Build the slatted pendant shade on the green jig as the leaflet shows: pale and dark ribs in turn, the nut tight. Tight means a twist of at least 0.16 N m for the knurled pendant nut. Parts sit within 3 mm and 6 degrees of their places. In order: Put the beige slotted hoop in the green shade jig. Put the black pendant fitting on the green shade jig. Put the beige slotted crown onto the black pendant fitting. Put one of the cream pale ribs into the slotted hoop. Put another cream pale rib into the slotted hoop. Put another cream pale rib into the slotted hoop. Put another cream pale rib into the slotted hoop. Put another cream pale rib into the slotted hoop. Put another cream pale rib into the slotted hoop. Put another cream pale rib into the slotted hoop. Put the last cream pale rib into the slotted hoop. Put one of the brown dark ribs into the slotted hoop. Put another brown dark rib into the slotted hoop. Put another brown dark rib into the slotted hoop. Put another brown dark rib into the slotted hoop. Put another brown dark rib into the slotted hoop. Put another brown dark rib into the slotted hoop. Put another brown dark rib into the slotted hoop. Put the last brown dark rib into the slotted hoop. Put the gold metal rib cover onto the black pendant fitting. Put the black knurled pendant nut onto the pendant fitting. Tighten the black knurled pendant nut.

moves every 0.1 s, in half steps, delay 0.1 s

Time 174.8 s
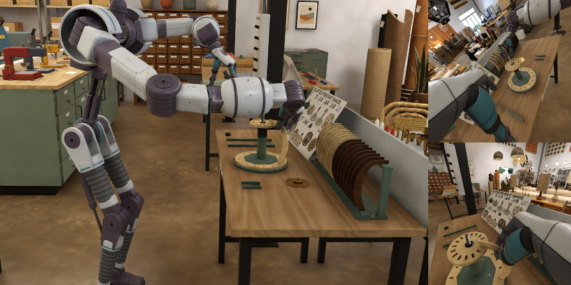C517 R570612668471583547573488567000t522549652i529570654m505569656e458572609 L515584749500600501417499556086t521514652i522370653m509446593e478522878

Rt499504500
hold
Rt500509498m500497499
Rt500512496
hold
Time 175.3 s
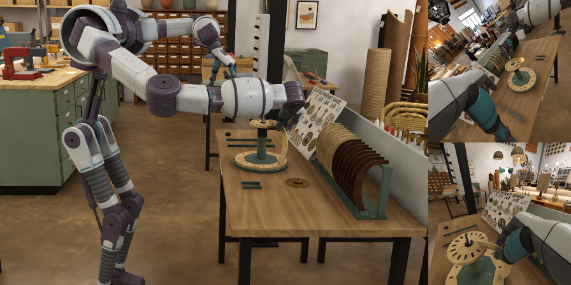C517 R570612668471583547573488567001t521547654i529568654m505568656e458572609 L515584749500600501417499556086t521514652i522370653m509446593e478522878

hold
Rt499505498
Rt499505497m500496499
Rt499506497
Rt500510496
Rt501514496m500497499
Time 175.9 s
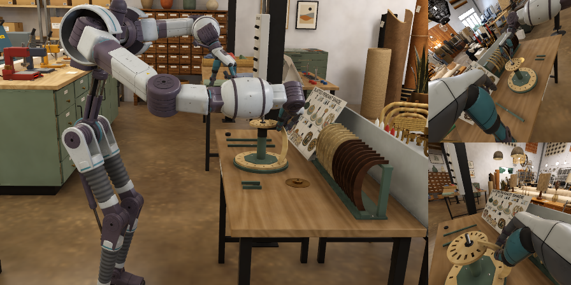C517 R570612668471583547573488567001t521546653i529567654m505567656e458572609 L515584749500600501417499556086t521514652i522370653m509446593e478522878

Rt500512496m500496499
hold
hold
R500498500
R500496500
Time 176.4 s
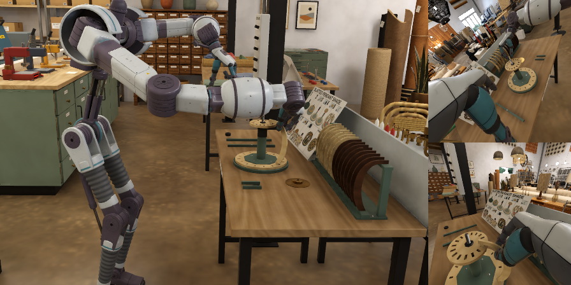C517 R570612668471583547573488567000t521547653i529568654m504567657e458572609 L515584749500600501417499556086t521514652i522370653m509446593e478522878

R500494500
R500494500
R500494500
Re500492496
hold
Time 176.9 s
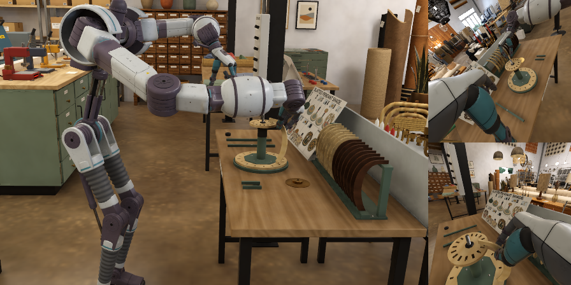C517 R570611668471583547573488567000t521547653i529568654m504567657e458572609 L515584749500600501417499556086t521514652i522370653m509446593e478522878

hold
hold
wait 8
R500502500501498497500
R499502503502498495500
R500504504502498495500
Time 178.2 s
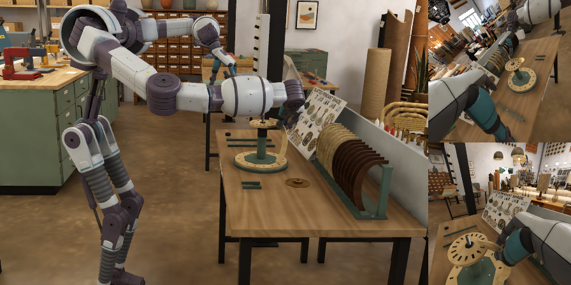C517 R570611668471583547572487568000t521547653i529568654m504567657e458572608 L515584749500600501417499556086t521514652i522370653m509446593e478522878

R500504504502498495500
R500504504503498496500
hold
R500502500501500497500
hold
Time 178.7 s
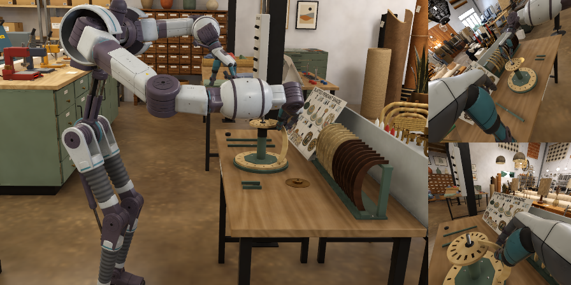C517 R570612669473584548571483568000t521547653i529568654m504567657e457573609 L515584749500600501417499556086t521514652i522370653m509446593e478522878

R499502498500500500500
hold
hold
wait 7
R500502500
R500504500
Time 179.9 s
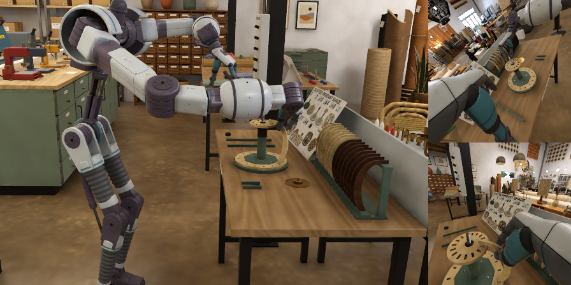C517 R570612669474584548571483568000t521547653i529568654m504567657e457573609 L515584749500600501417499556086t521514652i522370653m509446593e478522878

hold
R500504500
hold
R500504500
hold
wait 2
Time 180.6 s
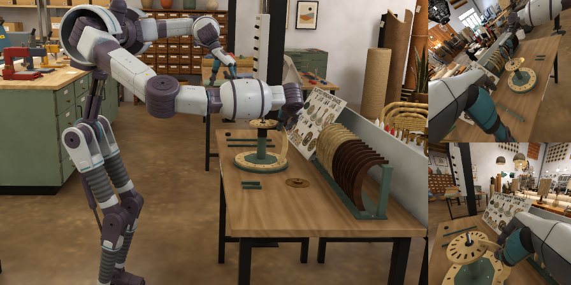C517 R570613669474584548571483568000t521547653i529569654m504567657e457573609 L515584749500600501417499556086t521514652i522370653m509446593e478522878

hold
hold
hold
hold
R500504500
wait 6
R500502500
R500498500
R500496500
R500494500
hold
R500498500
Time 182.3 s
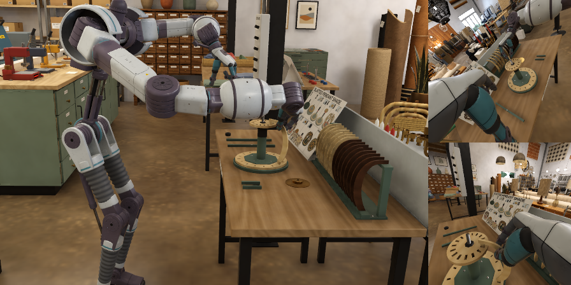C517 R570612669474584548571483568000t521547653i529569654m504567657e457573609 L515584749500600501417499556086t521514652i522370653m509446593e478522878

hold
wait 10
R500500500500498500500
hold
R500500500500498500500
hold
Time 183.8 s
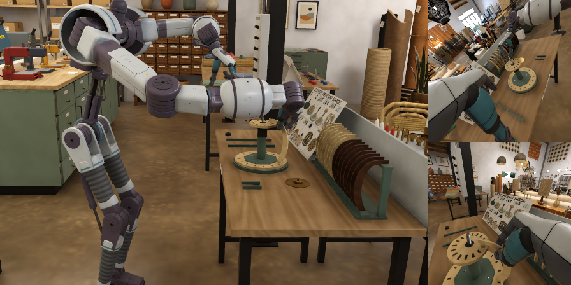C517 R570612669473584548570483569000t521547653i529569654m504567657e457573609 L515584749500600501417499556086t521514652i522370653m509446593e478522878

hold
hold
hold
hold
hold
hold
hold
hold
hold
hold
hold
R499500498500498500500
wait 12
R500502500
hold
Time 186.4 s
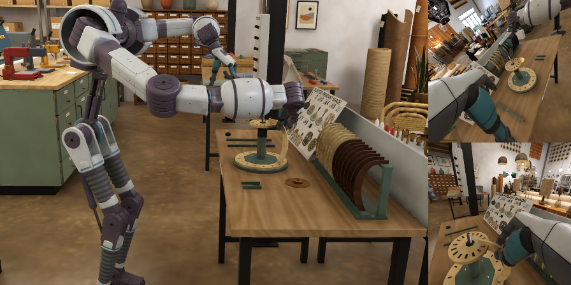C517 R570612669473584547569483570000t521547653i529569654m504567657e458573609 L515584749500600501417499556086t521514652i522370653m509446593e478522878

R500504500
R500504500
R500504500
R500504500
hold
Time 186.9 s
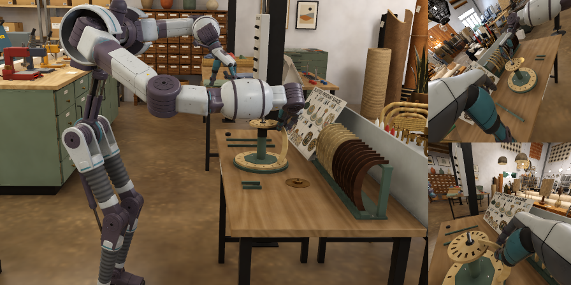C517 R570613669473584547569483570000t521547653i529569654m504567657e458573610 L515584749500600501417499556086t521514652i522370653m509446593e478522878

R500504500
hold
hold
hold
hold
hold
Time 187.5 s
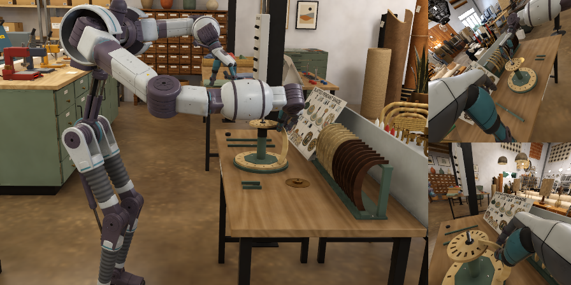C517 R570613669473584547569483570000t521547653i529569654m504567657e458574610 L515584749500600501417499556086t521514652i522370653m509446593e478522878

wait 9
R500502500
R500506500
R500508500
R500508500
hold
R500502500
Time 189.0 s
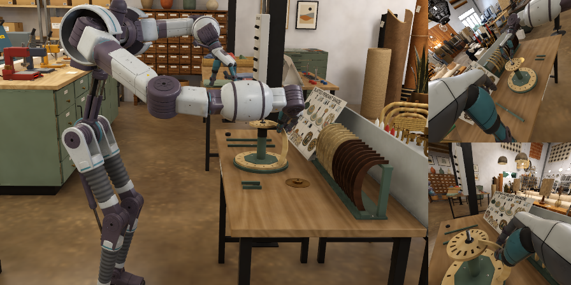C517 R570615669473584547569483570000t521547653i529569654m504567657e458574610 L515584749500600501417499556086t521514652i522370653m509446593e478522878

hold
R500502500
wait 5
Rt499502500i500497499m500498499
Rt500501500i500499500m500499500
R499502498t500500499i500501500m500501500
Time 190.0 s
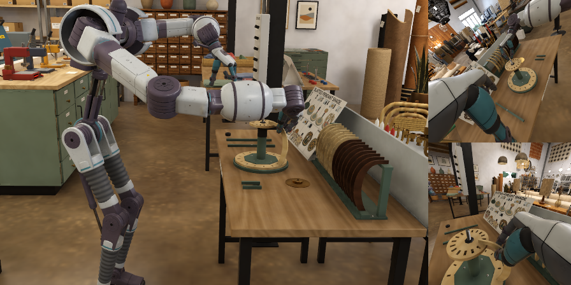C517 R570615669473584547569483570001t521546653i529569654m504567657e458574610 L515584749500600501417499556086t521514652i522370653m509446593e478522878

Rt500500499
Rt500499500i500501500m500501500
Ri500501500m500501500
R500498500t500495500i499505500m499505500
Ri501505500m501507499
Ri503504500m502506498
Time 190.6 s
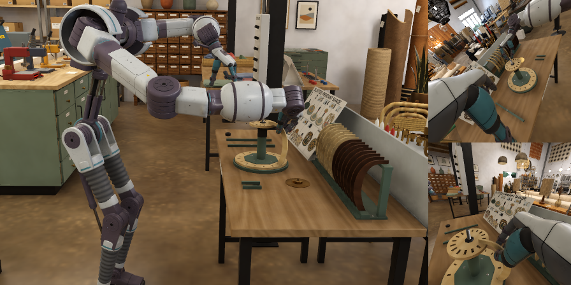C517 R570615668473584547569483570006t521544653i529572654m504570657e458574610 L515584749500600501417499556086t521514652i522370653m509446593e478522878

Rm504503498
Rt500500501i503500500
R502492495m503500500
R505478488
R510462484500508500500m501500500
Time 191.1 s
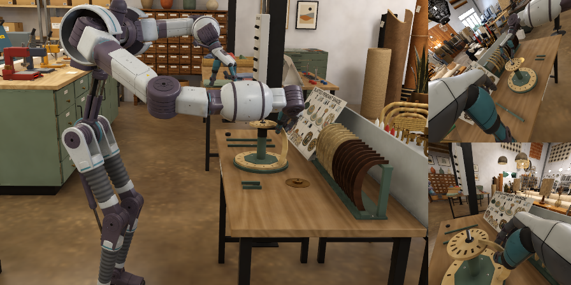C517 R570614668473584547569483570015t521541653i533575654m508575655e458574610 L515584749500600501417499556086t521514652i522370653m509446593e478522878

R509452482501520502500e481478467
R506448486499536503500
R504448494499550503500
R506456504500558500500
R515464508502560499500
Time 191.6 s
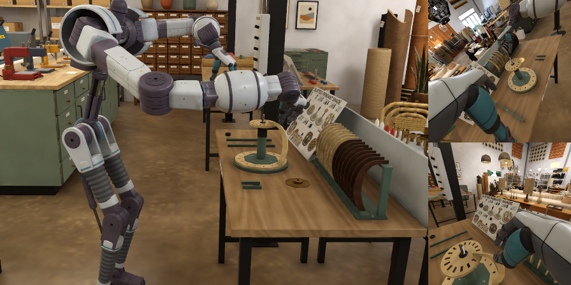C517 R573601665486584553587485547014t521541654i533575654m509575655e447568597 L515584749500600501417499556086t521514652i522370653m509446593e478522878

R525476514501558502500
R533486517501556502500
R540494520500554500500e498470487
R541498519502554499500
R543498523502554499500
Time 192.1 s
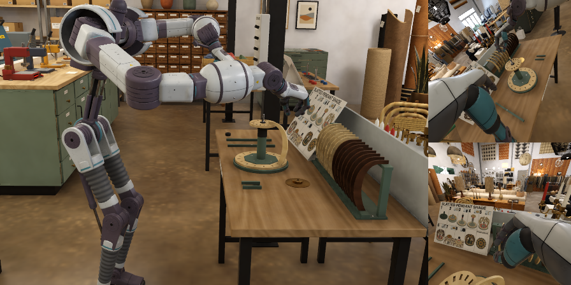C517 R581597669512583554599487499014t521541654i533575654m509575655e445562592 L515584749500600501417499556086t521514652i522370653m509446593e478522878

R544500525500556500500
R549500525500558500500
R551500526500560500500
R552500527502560499500
R552500527502562499500
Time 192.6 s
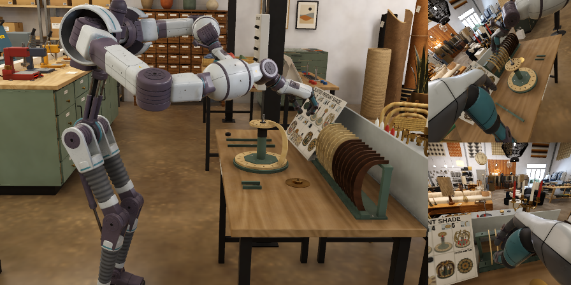C517 R594596674536583544586489450014t521541654i533575654m509575655e455569604 L515584749500600501417499556086t521514652i522370653m509446593e479522878

R550502528500562500500e571518590
R550502528498562501500e575508599
R548506527498562501500e573506609
R540516526500562500500e568508616
R532524524499562498500e562504617
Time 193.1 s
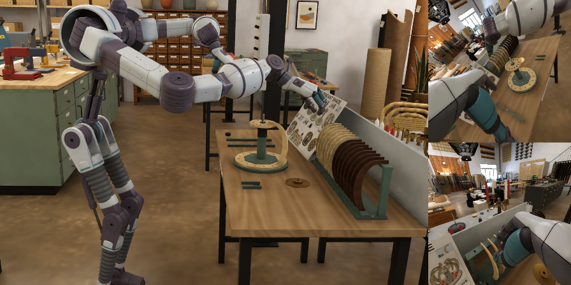C517 R607597679552582524553491415014t521541654i533575654m509575655e470572624 L515584749500600501417499556086t521514652i522370653m509446593e479522878

R521538519499562498500e553506617
R512544514498558501500
R505540511498546501500
R501532506498534501500
R496520502
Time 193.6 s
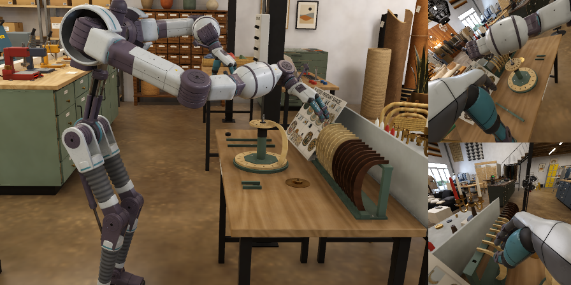C517 R613606682558581495503492400014t521541654i533575654m509575655e483574654 L515584749500600501417499556086t521514652i522370653m509446593e479522878

R498506501500506500500
R499500498500502500500
hold
hold
hold
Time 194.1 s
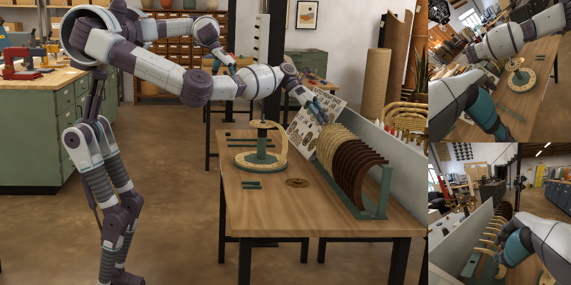C517 R613607681557582492497492400014t521541654i533575654m509575655e483574656 L515584749500600501417499556086t521514652i522370653m509446593e478522878

hold
hold
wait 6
R502504499
R505510497499500498500
R510520497
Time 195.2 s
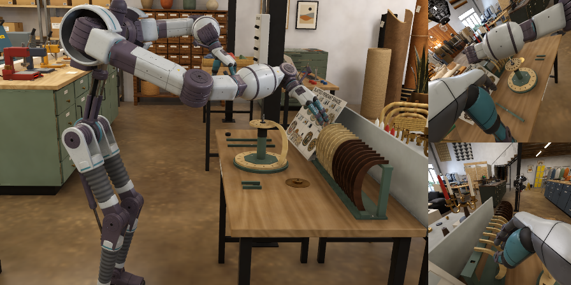C517 R613608681557581492498492400014t521541654i533575654m509575655e483574657 L515584749500600501417499556086t521514652i522370653m509446593e478522878

R514528497499502498500
R517528503
R515522508
R510514506
R505510504
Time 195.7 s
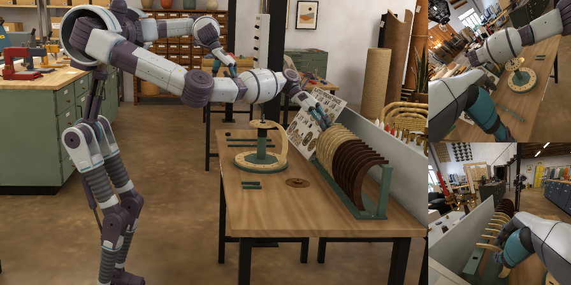C517 R616614681558581491497491400014t521541654i533575654m509575655e484575661 L515584749500600501417499556086t521514652i522370653m509446593e479522878

R502506504
hold
hold
hold
R502500499
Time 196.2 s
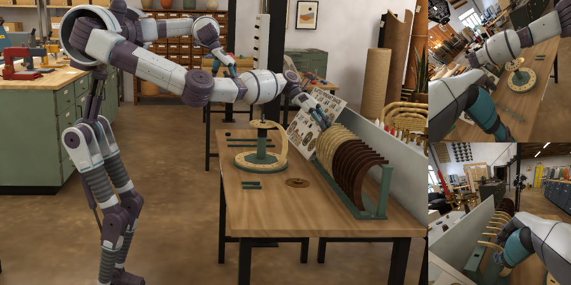C517 R617615682558581491497491400014t521541654i533575654m509575655e484575663 L515584749500600501417499556086t521514652i522370653m509446593e478522878

hold
Rt501504500i498498500m499501500
Rt501507499i498497500m498495499
Rt501507499i498497500
Rt501506499i498496500m499495499
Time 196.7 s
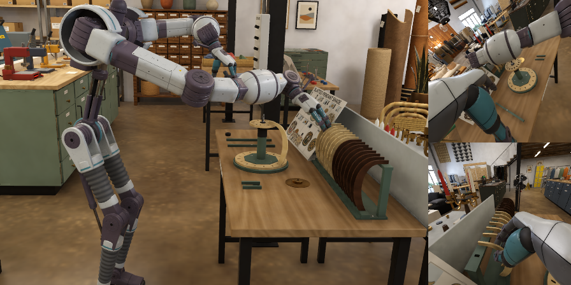C517 R617615682558581491497491400009t522544653i532574654m508574654e484575663 L515584749500600501417499556086t521514652i522370653m509446593e478522878

Rm499495499
Rt500505499i499496499m499495498
Rt500507499i500495499m499494499
Rt500508499i500494499m499494498
Rt500510497m500493497
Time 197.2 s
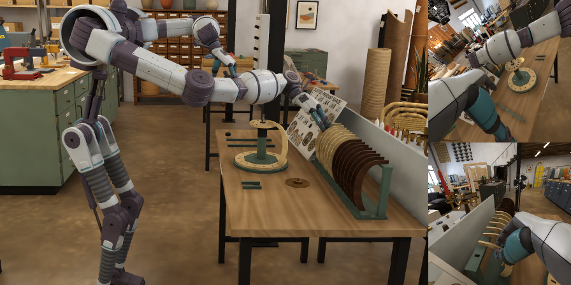C517 R617615682558581491497491400001t522548653i530570654m506569654e484575663 L515584749500600501417499556086t521514652i522370653m509446593e478522878

Ri500492497m501493496
Rt500508497
hold
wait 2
R500498500
R500494500
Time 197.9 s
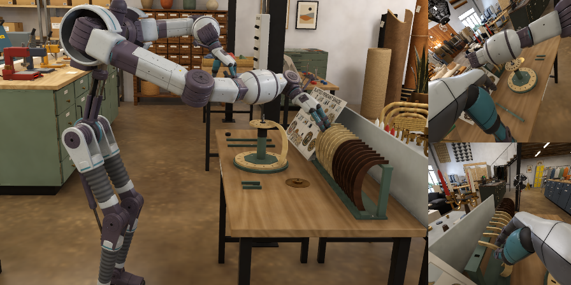C517 R617615682558581491497491400000t522547654i530568654m506567653e484575663 L515584749500600501417499556086t521514652i522370653m509446593e478522878

R500488500
R500484500e504488494
R500482500
R500482500
R500488500
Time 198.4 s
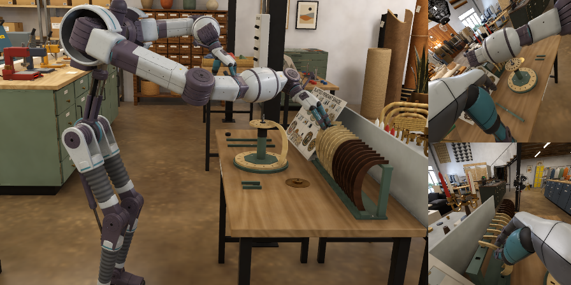C517 R617612682558581491497491400000t522547654i530568654m506567653e485573662 L515584749500600501417499556086t521514652i522370653m509446593e478522878

R500492500
hold
hold
hold
hold
R483492497500490500500
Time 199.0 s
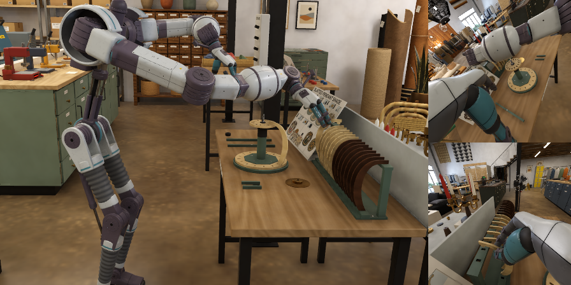C517 R617610682558581491497491400000t522547654i530568654m506567653e485573661 L515584749500600501417499556086t521514652i522370653m509446593e478522878

R464484491500480500500
R442478478503470501500
R426472470503460501500e435520360
R422472452503454501500e422510347
R428480438504452503500e412502350
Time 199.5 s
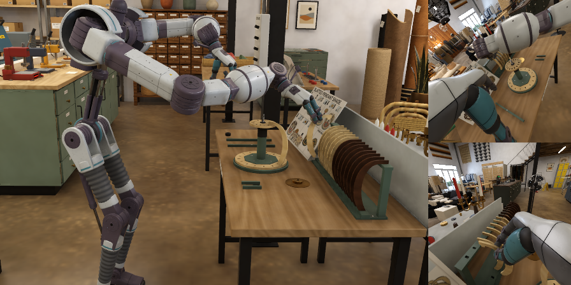C517 R602604677558581508525491404000t522547654i530568654m506567653e472577632 L515584749500600501417499556086t521514652i522370653m509446593e478522878

R443490419504452503500e405494358
R455494404504450503500e400484365
R462498394504450503500e398476375
R459500393504450503500e398470388
R452500406504450503500e401466402
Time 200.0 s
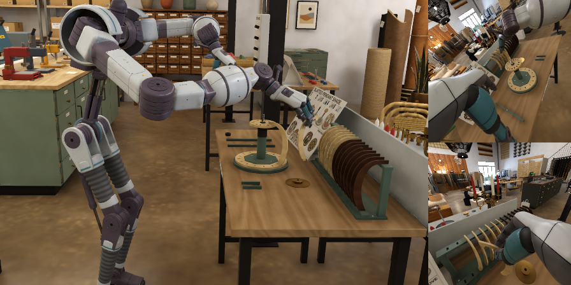C517 R590603657549582530560494420000t522547654i530568654m506567653e452575605 L515584749500600501417499556086t521514652i522370653m509446593e478522878

R443496424504450500500e404460414
R428500451504452500500
R418500472504452503500
R410500495502450504500
R407502512502450504500
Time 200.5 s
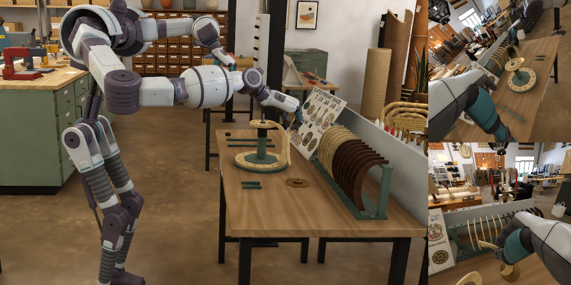C517 R569603644527582550590496457000t522547654i530568654m506567653e425564581 L515584749500600501417499556086t521514652i522370653m509446593e478522878

R419508530504450503500e453472470
R439510543504450503500
R464514557502452504500
R485516564502454504500
R497516555502464504500
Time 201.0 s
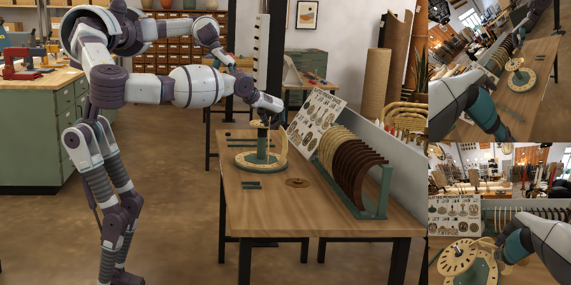C517 R554606655505582556600498494000t522547654i530568654m506567653e419560578 L514584749500600501417499556086t521514652i522370653m509446593e478522878

R501512538501476502500
R500504518501486502500
hold
hold
hold
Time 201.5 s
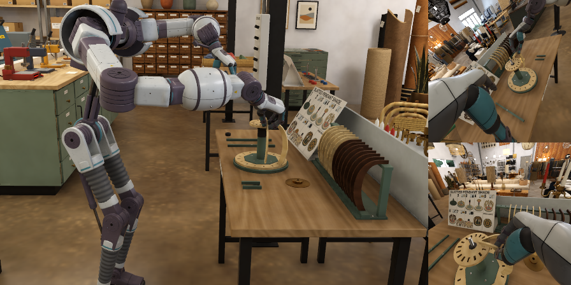C517 R554608661495582557599499510000t522547654i530568654m506567653e426563582 L515584749500600501417499556086t521514652i522370653m509446593e479522878

hold
hold
hold
hold
hold
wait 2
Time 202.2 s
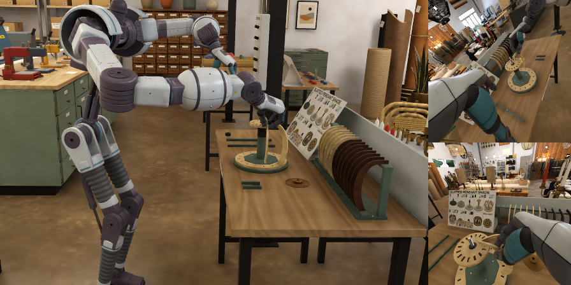C517 R554608661495582557600499510000t522547654i530568654m506567653e426563582 L515584749500600501417499556086t521514652i522370653m509446593e478522878

R498504501
R498508501502502499500
R496512500
R495512498502502499500
R496510500503502501500
hold
